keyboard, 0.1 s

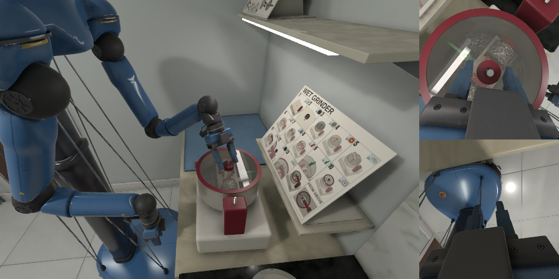R -237 774 386, 0 100 0, 8 0 -100, 26. L 50 499 526, 31 82 -49, -84 0 -54, 54. Base. Camera 758, -2 59 80, 100 4 0

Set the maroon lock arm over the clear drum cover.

L> d1 r11 w3 x4
